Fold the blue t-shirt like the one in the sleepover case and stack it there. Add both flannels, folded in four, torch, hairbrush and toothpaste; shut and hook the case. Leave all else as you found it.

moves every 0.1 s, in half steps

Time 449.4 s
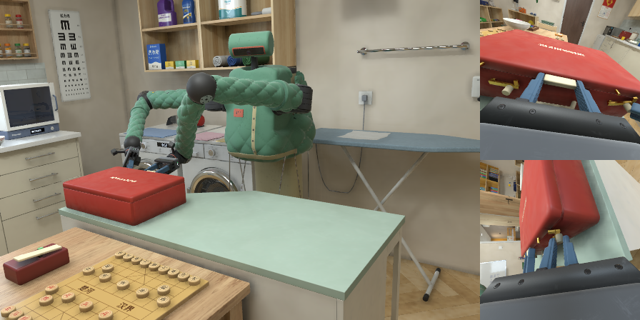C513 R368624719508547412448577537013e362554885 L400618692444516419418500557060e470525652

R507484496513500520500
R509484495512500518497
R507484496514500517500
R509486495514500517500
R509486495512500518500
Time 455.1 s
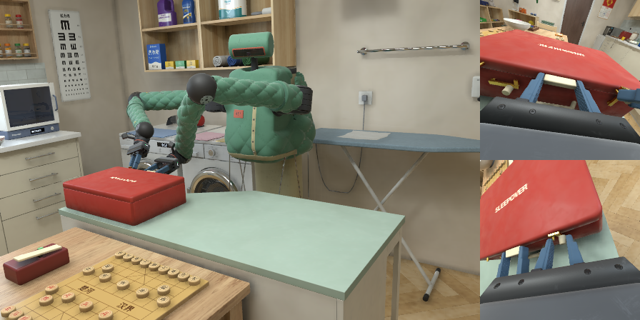C513 R374618713481570431423533554025e353554870 L400618692444516419418500557060e470525652

R507496496
R508496498
R506496499
R506498499
R508496498
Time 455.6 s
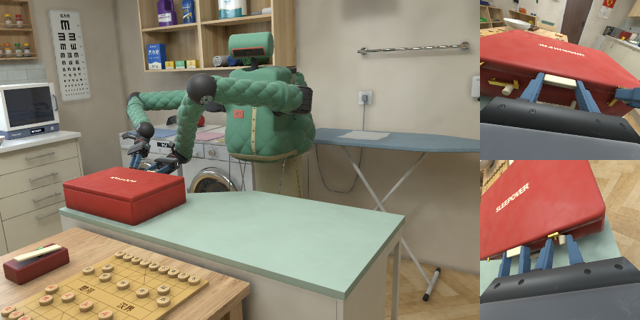C513 R375618713481570431423533554026e352554869 L400618692444516419418500557060e470525652

R508496498
R503496501
L503496501
hold
hold
hold
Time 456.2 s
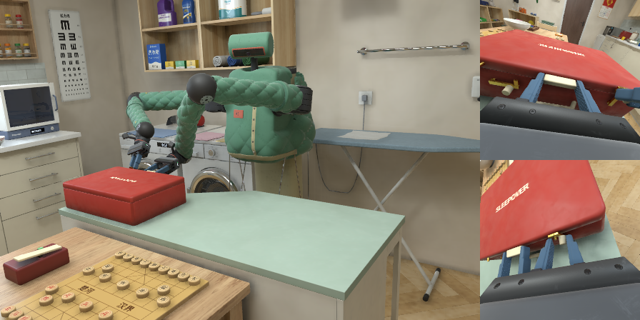C513 R375618713481570431423533554025e352554869 L400618692444516419418500557060e470525652

hold
R502496504 L503496501500500500515
R500494509
R500486513
R503474514
R504464516 L505498504
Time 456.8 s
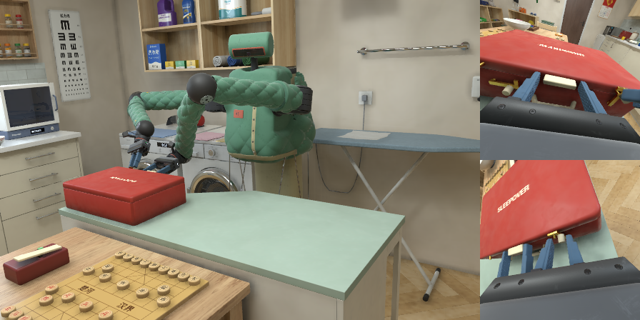C513 R375616715481570431423533554025e354553872 L400618692444516419418500557075e470525652

R501462515 L507498505
R500472509
hold
R503498501 L503498501
hold
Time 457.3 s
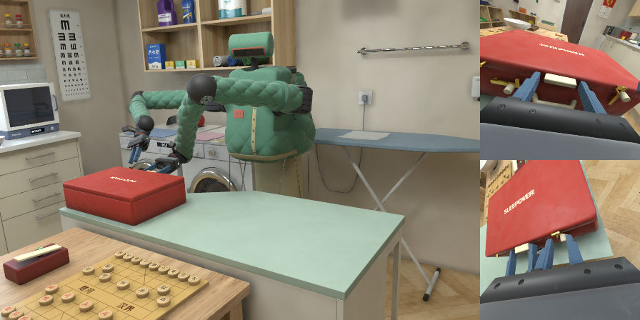C513 R375611717481570431423533554025e356553875 L400618693444517419418500557075e470525652

hold
hold
L501496502
hold
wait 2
R496492505 L508498507
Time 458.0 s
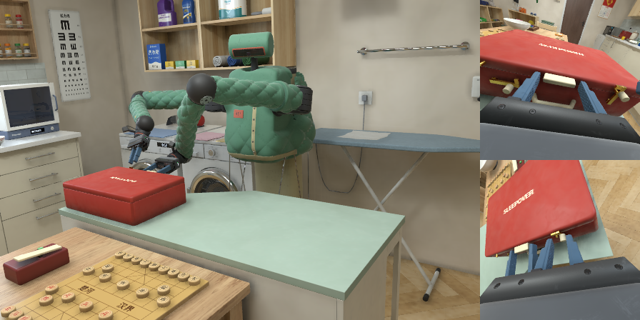C513 R375611717481570431423533554025e356553876 L400618693444517419418500557075e470525652

R488488511 L517496514
R480482518 L523496522e492506507
R474478523 L530496525499500498500e489504513
R466474530 L538500520494500489500
R461474533 L545502512492498481500
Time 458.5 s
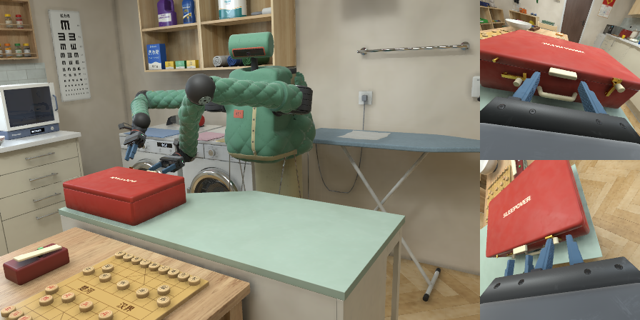C513 R368607722481570431423533554025e361553883 L406618698444517419418504557075e469525654

R476482522 L532502505495498487500
hold
R502496499
hold
hold
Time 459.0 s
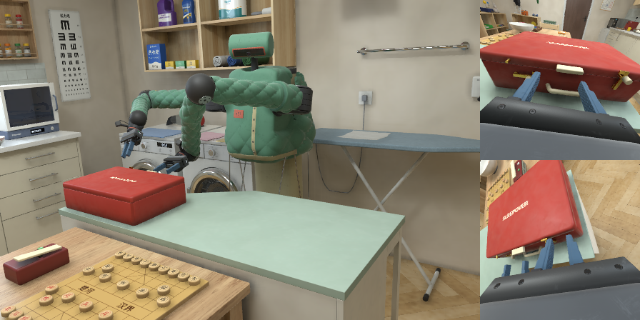C513 R365605725481570431423533554025e363552887 L410619698446519418418510556075e469525654

L503496501500500500500
hold
L503498501
L503498501
R503496501
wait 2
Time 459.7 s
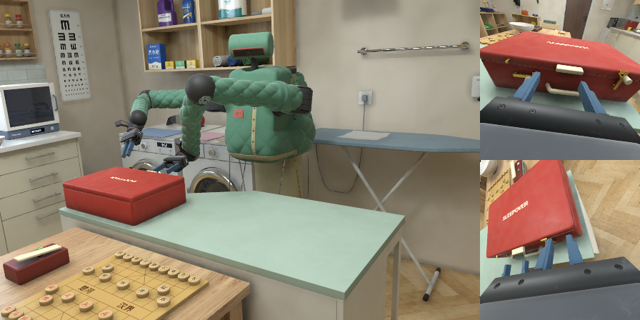C513 R365605725481570431423533554025e364552887 L410619699446519418418510556075e469525654

R486486517501500502500 L520502496497498486460
R467476532 L535508490492498473460e500486504
R462472543506496503500 L542508486489498467460e499482507
R466474550512492505500 L543508488490498469463e500486504
R472478554519490510500e524506528 L542510486490496469500e501492502
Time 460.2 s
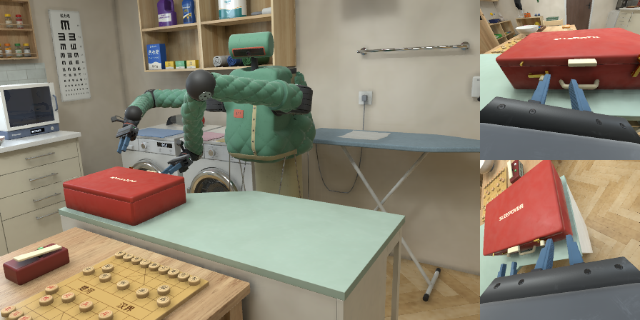C513 R357600734482573434420528553025e370552895 L418621696452524416421531554035e469522654

R479482557524486514500 L543512483490496469500e501492502
R480484559527484515500 L541510484490496469500e498492505
R482484558526484513500 L538510482491496471500
R483484553525486512500 L525510475492498477500
R487486543521490509500 L510510469494498485500
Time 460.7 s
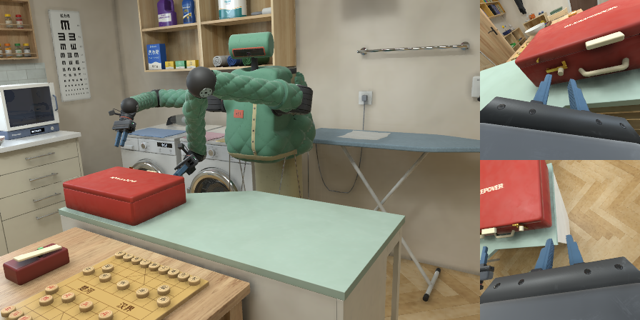C513 R351597749480583449411507546025e376553902 L427624691461528412432555548033e470519654

R490488533515492507500 L503508471
R495492523510494506500 L497506479
R498494513
hold
R503496501501500502500
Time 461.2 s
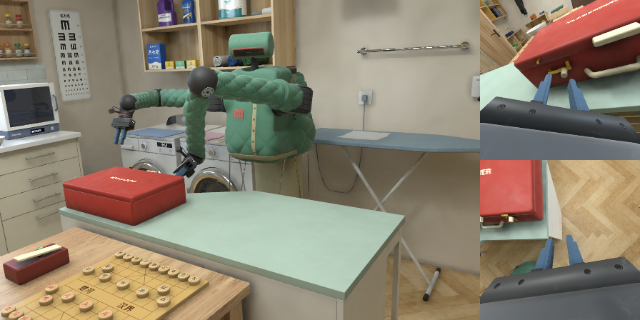C513 R349595754479586454409500542025e378553904 L426626686462528412433558546033e472519652

hold
hold
hold
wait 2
R502498499
hold
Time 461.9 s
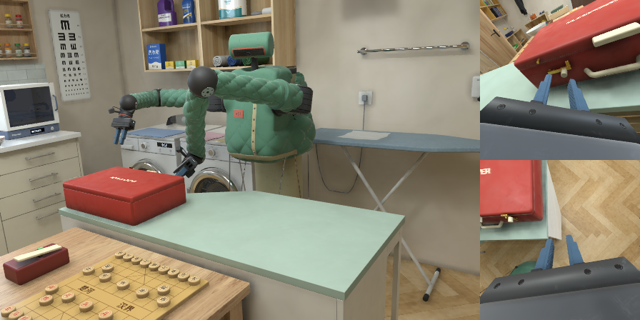C513 R349596754478586455409499542025e377552903 L426626686462528412433558547033e472519652

hold
hold
L501498497
L498498496
L497500495
L494500494502500499500e497496504
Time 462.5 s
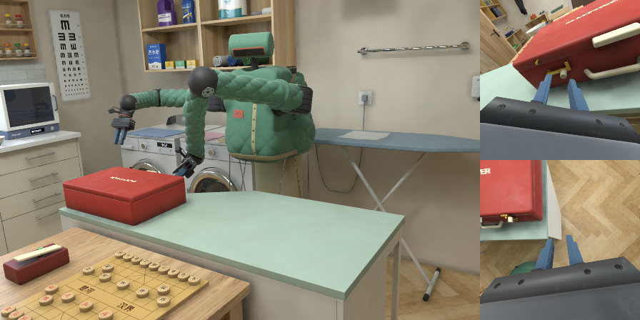C513 R349596754478586455409499542025e377552903 L425626686462528412433558547033e472519652

L493500492
L492500490
L493502488
L493502488
L493500488
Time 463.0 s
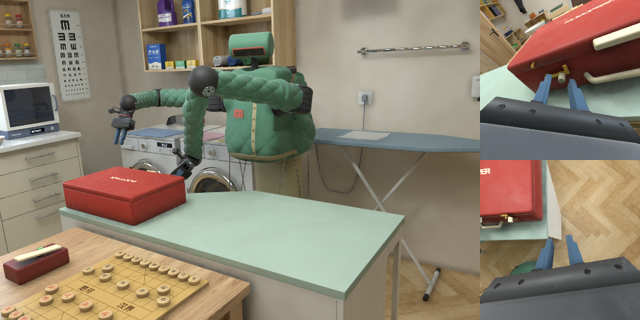C513 R349596754478587455409499542025e377552903 L423627683463529412433558547033e472518652

L495500487
L496500489
L498502492
L501500493
L502500495
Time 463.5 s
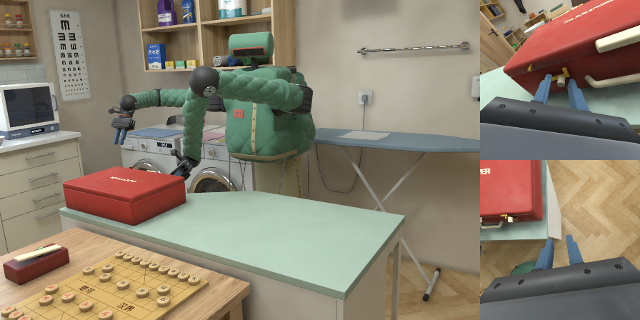C513 R349596754478586455409499542025e377552903 L421628680463529412433558547033e473518650

L501498497
hold
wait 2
L502494499499502503497
L500492500
L500494500
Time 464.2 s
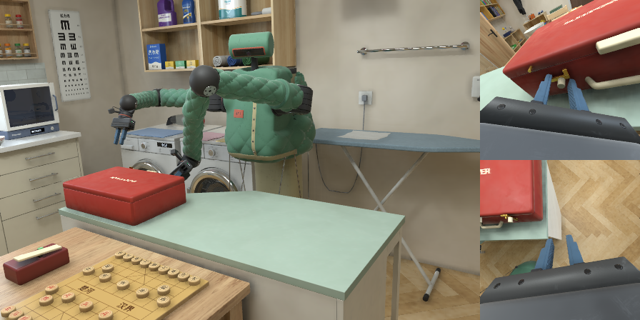C513 R349596754478586455409499542025e377552903 L421628679462528412433557547030e474518650

L502496499500500500497
hold
L503496501500500500497
hold
L503498501500500500497
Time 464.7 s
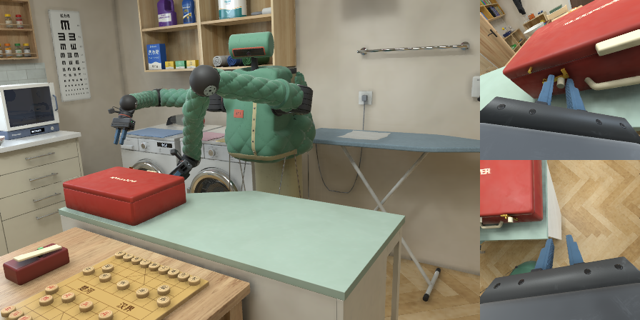C513 R349596754478586455409499542025e377552903 L421628679462528412433557547024e474518650

Le493500508
L503498501500500500497
hold
L502496499500500500497
hold
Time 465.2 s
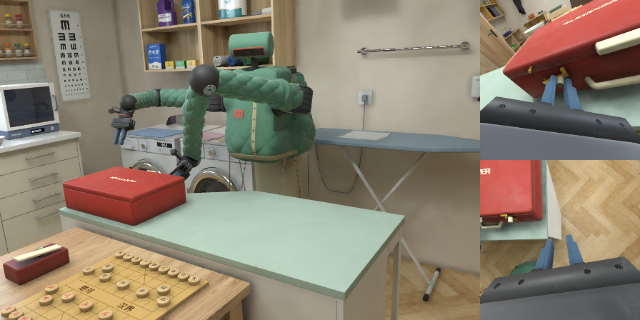C513 R349596754478586455409499542025e377552903 L421628679462528412433557547015e473517651

L502498499498500501497
hold
L502498499500500500497
hold
R504496500
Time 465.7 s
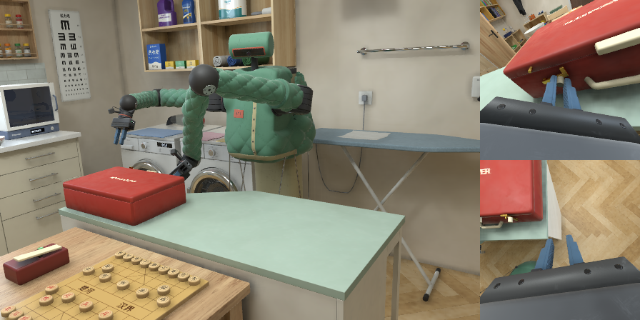C513 R349596754478587455409499542025e377552903 L421628680462528412433558547014e473517651

hold
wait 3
L501496497503500505500
L499494498508500510500
L499492498509500513500
L499490498511500517500
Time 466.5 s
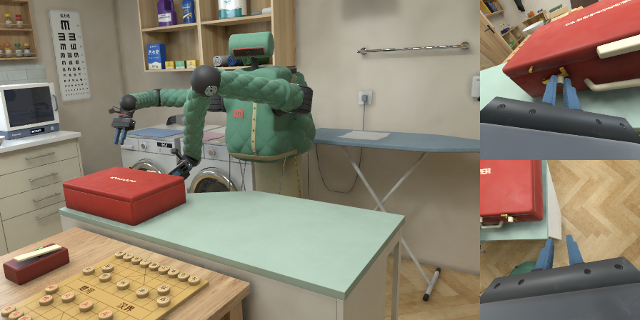C513 R349595754478586455409499542025e377552903 L421627679460529413430552549014e475518649

L499490498513500520500
L499488498517500523500e524508473
L501488497519500526500e528506469
L502486499519500526500e528510471
L504486498517500527497e530512468
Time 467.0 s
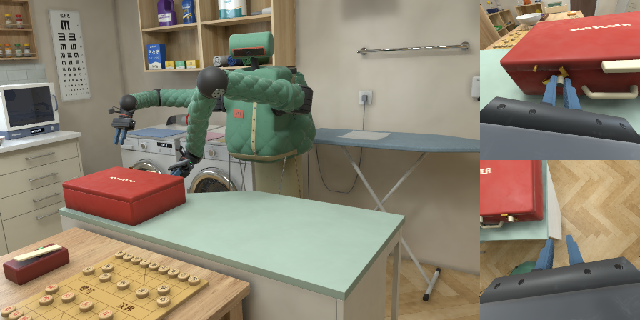C513 R349596754478586455409499542025e377552903 L421625679455533417421529555014e482520641

L504486498516500525500e528514471
L504488498517502527500e529514470
L504488498519502526500
L505488497519500526500
L505488497519500526500e532522471
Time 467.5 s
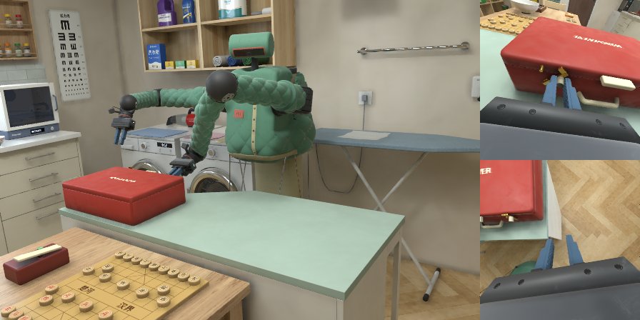C513 R349595754478586455409499542025e377552903 L421622679447535423418501557014e491523633

L505488497517500527500e530518472
L505488497516500525500e530516472
L507488496516500525500e534524470
L507488496517500527500e548546458
L507488496519502526500e561572453
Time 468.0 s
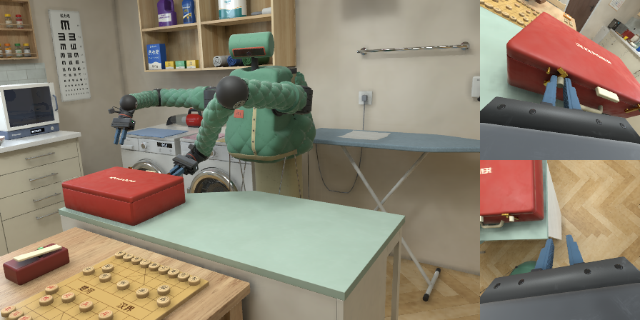C513 R349596754478586455409499542025e377552904 L422620678440533428420476555014e501530624

L509490495519502526500e567584452
L508490493516500525500e564588458
Re493496495 L509490495516500525500e562588464
L507492496512500523500e561584469
Re494506494 L507492496511500519500e556580476
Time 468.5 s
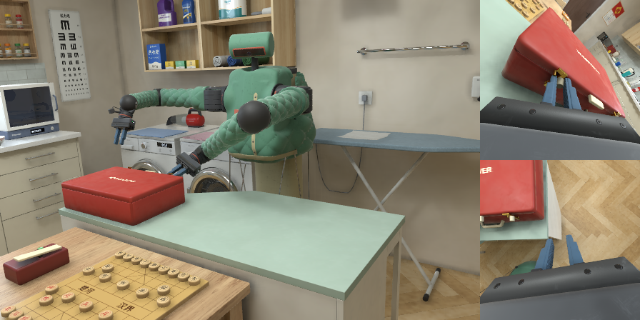C513 R349596754478587455409499542025e378552904 L424619677432530433429449549014e518552613

L506492499509500516500e544568485
L506494499507500512500e532552492
L506492499
hold
L501492502499500503500
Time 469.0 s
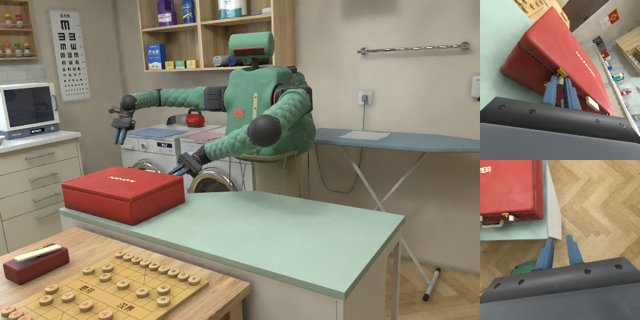C513 R350595754478587455409499542025e378553904 L425619676430528435434441546014e526562611

hold
hold
L503496501e503514501
L504496500e509524500
L506496499e515532499
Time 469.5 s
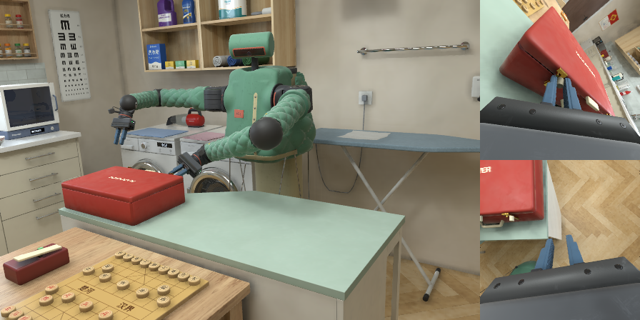C513 R349596754478587455409499542025e378553904 L425619676430528435434441546014e527564610

Le515530499
L507494501
L507494501
L507494501
L507494501
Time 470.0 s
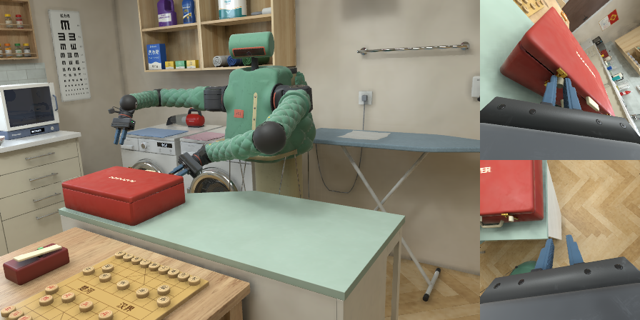C513 R349596754478587455409499542025e378553904 L425619676429528435434441546014e530568610

L507494501
hold
hold
L503496501500500500500
hold
hold
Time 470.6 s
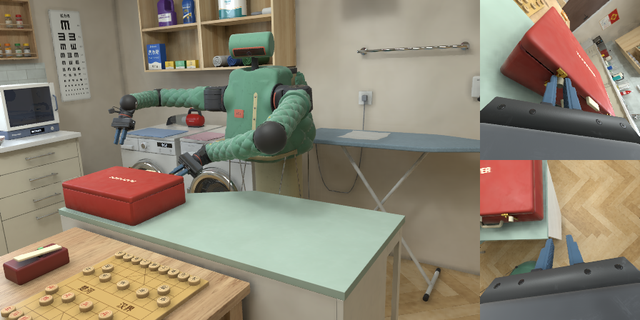C513 R349595754478586455409499542025e378553904 L426619675429529435434441546014e530568610

hold
hold
L503498501500500500500
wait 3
L503498501500500500516
hold
hold
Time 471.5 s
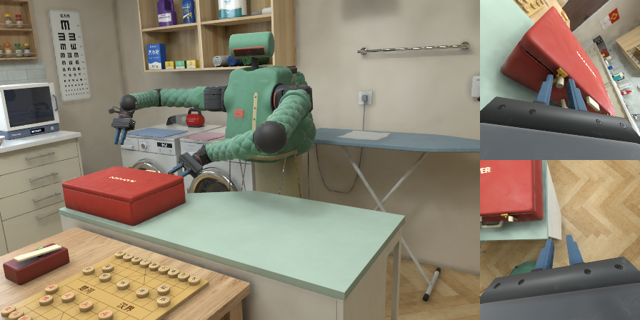C513 R349596754478586455409499542025e377553904 L426619675429529435434441546030e530568610

hold
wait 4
L507494505499500503500
L512490514498498505500
L518490520
L519492526497500499500e482502505
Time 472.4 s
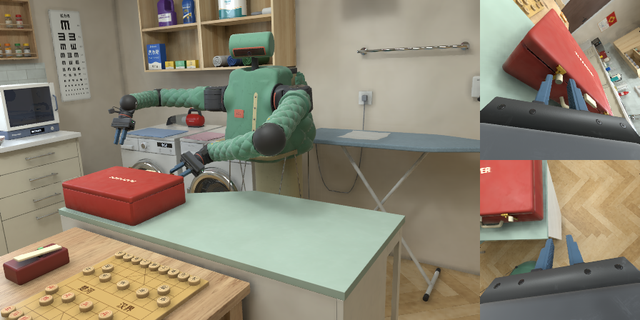C513 R349596754478587455409499542025e377553904 L428618678429527435434440546030e529570610

L518488529498504492500e483486502
L515480531496510484500e485472501
L512472526494514476500e490456499
L505470518494514472500e491442496
L501468515494516469500e494434497
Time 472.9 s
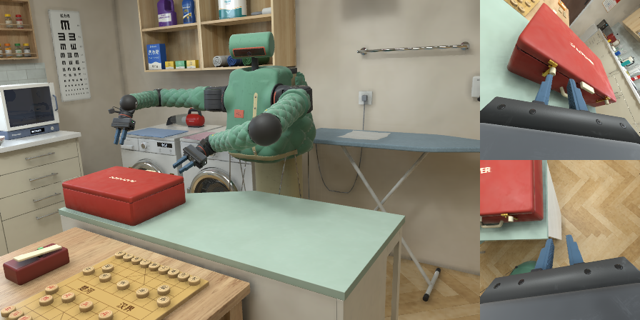C513 R349596754478587455409499542025e377553904 L430612685429537440430455555030e526561610

L500468513494516469500e495432498
Re493498492 L502468512493516470500e494434501
L503468514493516470500e491432505
L501468515493518467500
L503470514493516467500
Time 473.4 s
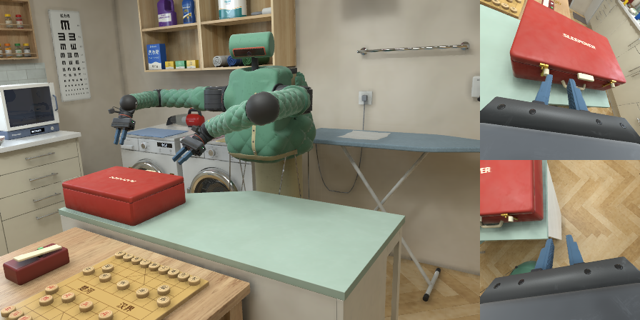C513 R349596754478586455409499542025e377553904 L430605688434554448430480569030e525542611

L502472512495514473500
L503478510496512477500
L504482507498508483500
L503486505498506488500e494472506
hold
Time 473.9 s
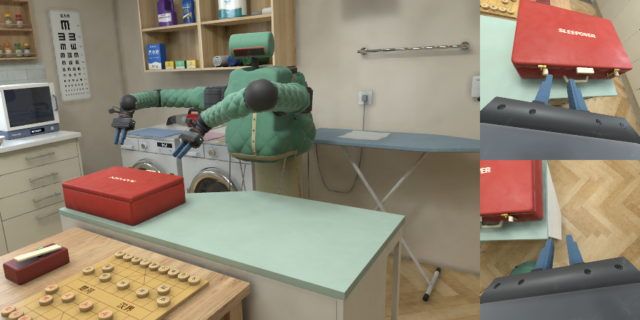C513 R349595754478587455409499542025e377553903 L430600690439563451434494575030e524532612

hold
hold
L503496501
hold
L498498496500498500500
L491498491501496497500
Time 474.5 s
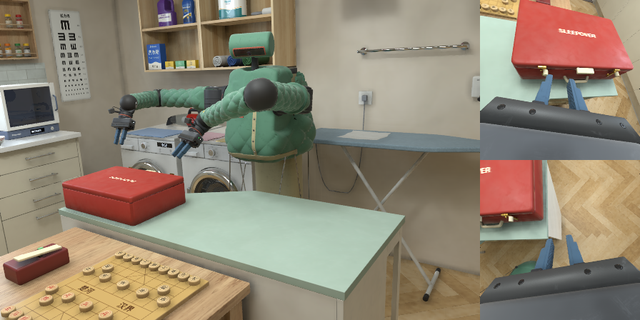C513 R349596754478586455409499542025e377553904 L430600690440563451433494574030e524531612

L482498485502494495500
L475498479502490492500e485498506
L468500474504488491500e481500508
L460500469506486490500e480500509
L458504466506486490500e478502510
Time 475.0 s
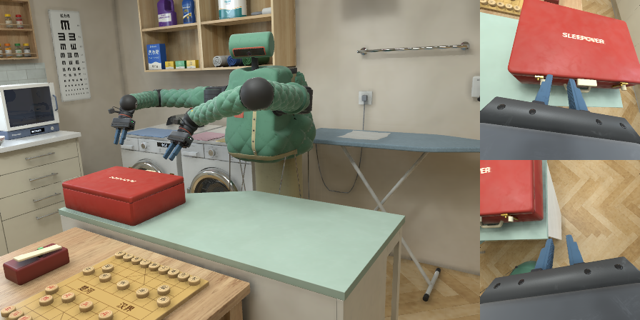C513 R349596754478587455409499542025e377553904 L421601683451570448426497567030e521530614

L459508468506486490500
L463514470506488490500
L467520473505488493500
L471524477504492495500
L480524484505494497500
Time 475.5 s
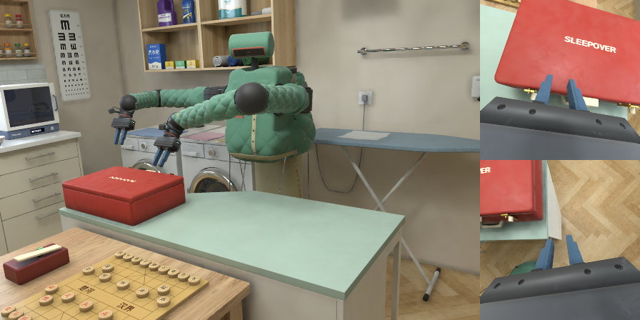C513 R349596754478587455409499542025e377553903 L411607676461575447419500559030e516534615

L487520489504496498500
L492512493502498499500e489508504
L495506496
hold
hold
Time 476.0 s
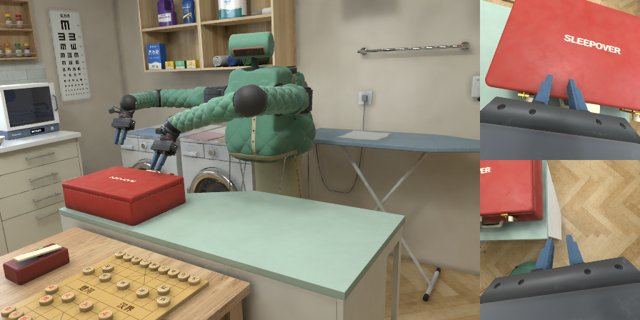C513 R349596754478586455409499542025e378553904 L409610674463577447418500558030e515536616

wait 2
L503498501
L503500501
L503502501500498500500
L503504501
L503504501
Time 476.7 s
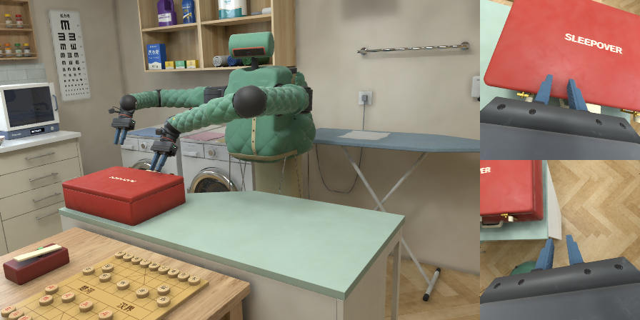C513 R349596754478586455409499542025e377553904 L409611674463577447418500557030e514537616

L503504501
L503502501
L504504500
L504504500
L503504501
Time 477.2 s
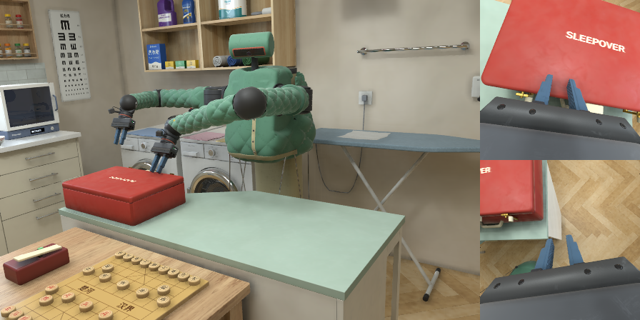C513 R349596754478586455409499542025e377553904 L409613674463577447418500557030e514538616

L503502501
L503504501
L503504501
L502504499
L502506499
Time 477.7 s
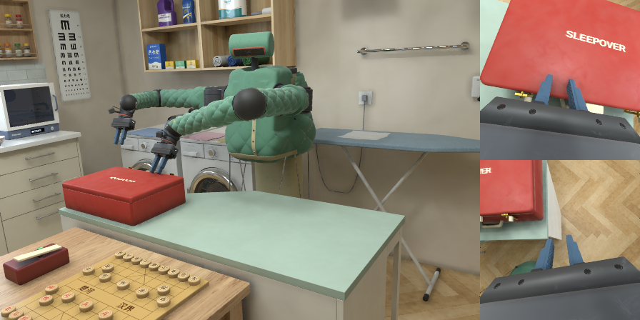C513 R349595754478586455409499542025e377553904 L409613674463576447418500557029e514539616

L503498501
hold
hold
hold
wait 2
R501494502500500500540 L504486500500500500540
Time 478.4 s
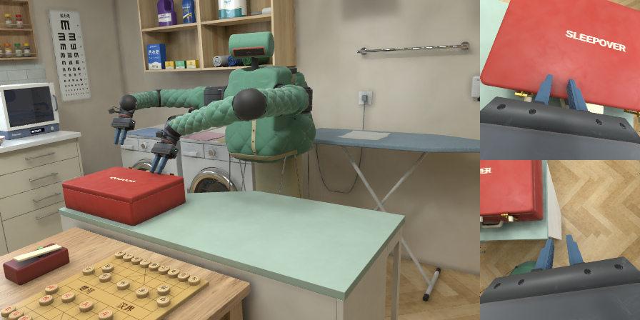C513 R349596754478586455409499542025e377553904 L409613674463577447418500557030e514539616

R501492502500500500540 L507474501500500500540
R499490503500500500540 L507460501500500500540
R498488505500500500540 L510450501501500502540e504474503
R497486506500500500540 L519438501501500502540
R495484507500500500537 L531434499502502499535
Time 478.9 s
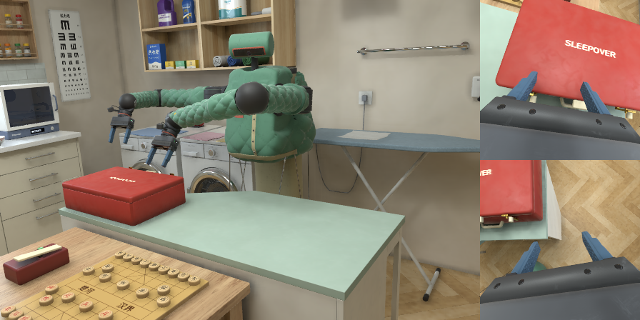C513 R348594755479587455409500542093e378553904 L411603674463577447418500557095e517533615

R495484507 L547442490502506499500
R494484506 L561454483502508499500e563474482
R494482506 L566464480502510499500e573478478
R494482506 L569466480503510496500e575482479
R495484507 L570470482503510496500e578488480
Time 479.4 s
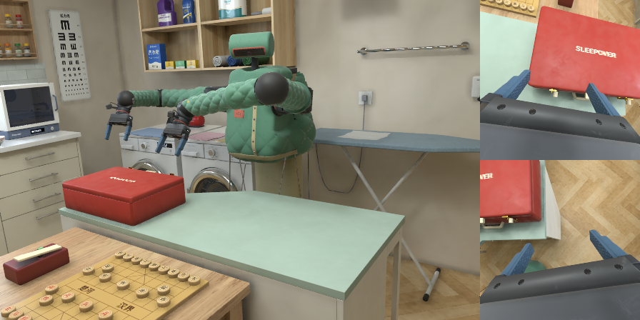C513 R346590756479587455409500542110e379553905 L424592671460578451422500563110e536526609

R493486508 L569470480504510498500e583486484
R493484508 L571470479504508498500e585490485
R494482506 L571468479501508497500e585490488
R494482506 L571468479501510497500e588494490
R493484508 L569468480504510498500e593492495
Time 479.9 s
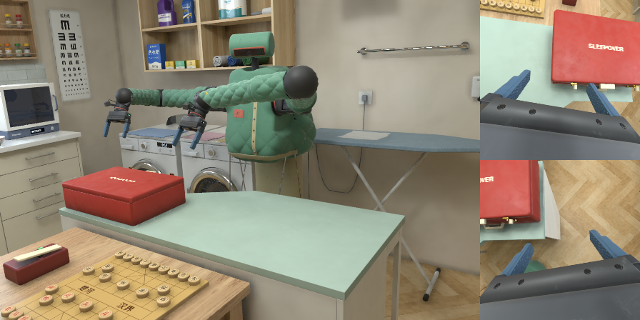C513 R344587758479587455409500542110e380554906 L444584665458580457428500570110e560522606

R493484508 L571468479504510498500
R495484507 L570470482503508496500
R496486505 L559474483501508497500
R496490505 L550478487502506499500
R497492504 L539484488502504499500
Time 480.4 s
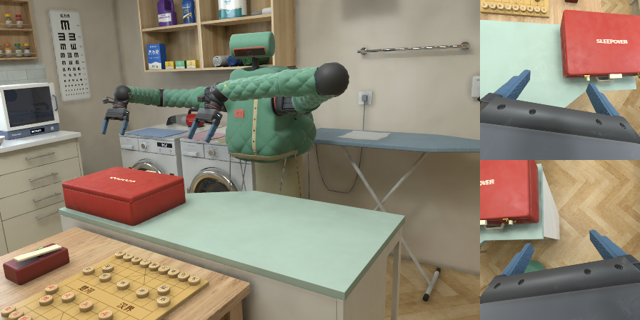C513 R342584759479587455409500542110e380554906 L460577660456581462434500575110e584521606

R499492503 L528488494502504499500
L516492496
hold
hold
hold
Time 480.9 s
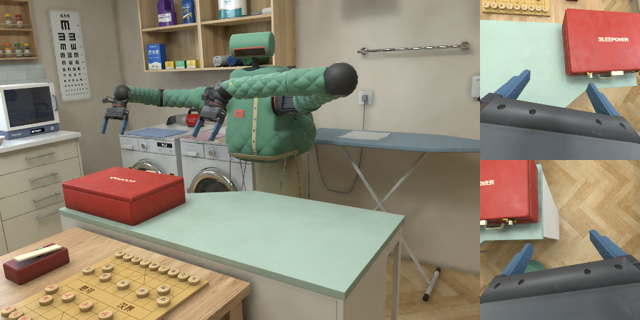C513 R341583760479587455409500542110e380554906 L463576659456582463435499576110e590521606

R503496501
hold
hold
hold
R503496501
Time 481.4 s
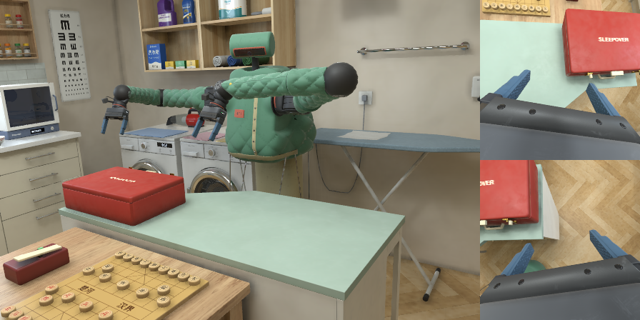C513 R341583760479587455409500542110e380554906 L463576659456582463435499576110e590521606

done
